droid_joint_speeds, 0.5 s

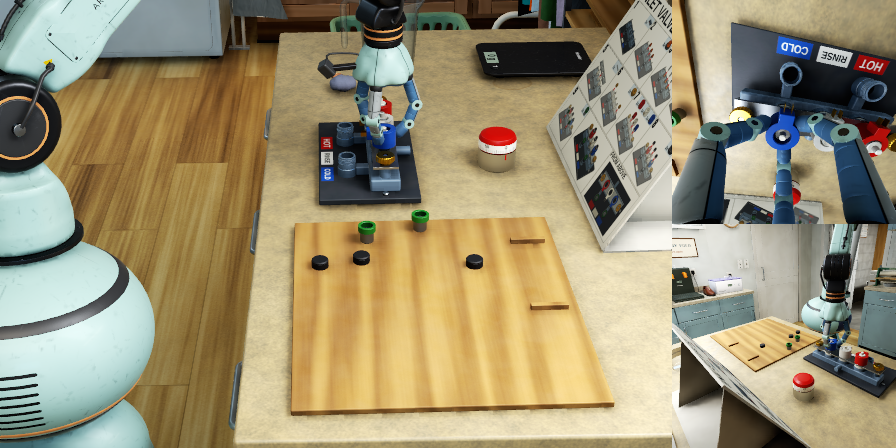R joints 57 41 81 8 54 -43, 308 -494 949, 1 -1 -100, 95 -32 1, 31, tips 0 -25 145, 19 11 146, -21 12 146. Torso joints 287. Base. Camera -1283 -414 1697, 87 0 -50, -1 -100 -2

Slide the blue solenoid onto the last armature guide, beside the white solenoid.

[0.00, 0.02, 0.01, 0.00, -0.03, 0.00, 0.75, 0.000, -0.030, 0.010, 0.038, 0.022, 0.016, -0.038, 0.020, 0.014, 0.000, 0.000, 0.000, 0.000]
